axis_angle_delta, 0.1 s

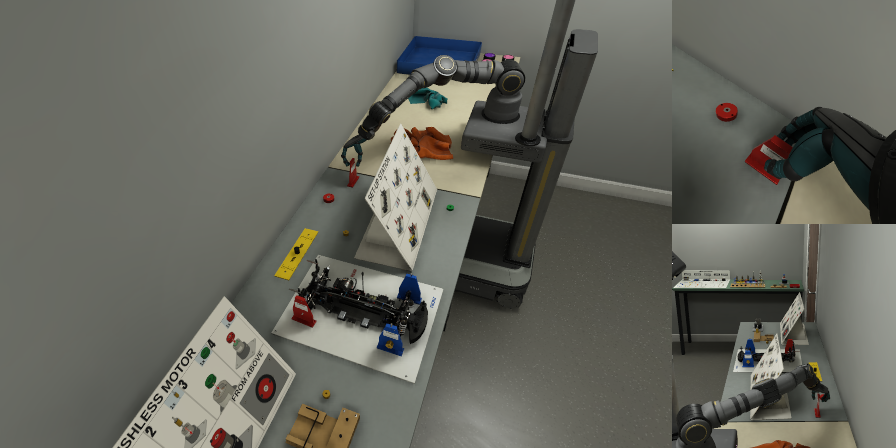R 531 455 87, -13 34 -93, 99 4 -13, 28, tips 13 19 104, 18 60 105, 3 60 105. Base. Camera -4 1729 1066, 32 -66 -68, -92 -39 -6

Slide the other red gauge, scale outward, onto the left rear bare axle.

position: 0.0 0.0 0.0; gripper: 2.1; thumb: 0.0 0.4 0.0; index: 0.0 -0.5 0.0; middle: 0.0 -0.4 0.0
base: 0.0 0.0 0.0
